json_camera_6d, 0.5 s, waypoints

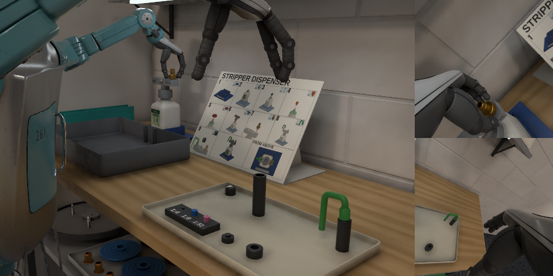R 46 -93 591, -1 97 23, 100 -2 10, 96, tips 15 -12 123, 21 106 124, 4 106 125. L -127 -232 1545, -2 97 23, -82 12 -56, 35, tips 15 -22 125, 23 -72 125, 6 -72 126. Base. Camera 381, 1 -97 -23
{"right": {"position": [0.046, -0.093, 0.591], "rotation": [-0.099, -0.233, 0.967, 0.995, -0.017, 0.098], "gripper": 0.096, "thumb": [0.015, -0.012, 0.123], "index": [0.021, 0.106, 0.124], "middle": [0.004, 0.106, 0.125]}, "left": {"position": [-0.127, -0.232, 1.545], "rotation": [0.573, 0.199, -0.795, -0.819, 0.118, -0.561], "gripper": 0.035, "thumb": [0.015, -0.022, 0.125], "index": [0.023, -0.072, 0.125], "middle": [0.006, -0.072, 0.126]}, "base": [0.000, 0.000, 0.000]}

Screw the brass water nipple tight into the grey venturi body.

{"right": {"position": [0.046, -0.093, 0.591], "rotation": [-0.099, -0.232, 0.968, 0.995, -0.017, 0.098], "gripper": 0.096, "thumb": [0.015, -0.012, 0.123], "index": [0.021, 0.106, 0.124], "middle": [0.004, 0.106, 0.125]}, "left": {"position": [-0.126, -0.232, 1.546], "rotation": [0.989, -0.025, 0.144, 0.146, 0.227, -0.963], "gripper": 0.036, "thumb": [0.015, -0.021, 0.125], "index": [0.023, -0.072, 0.125], "middle": [0.006, -0.073, 0.126]}, "base": [0.000, 0.000, 0.000]}
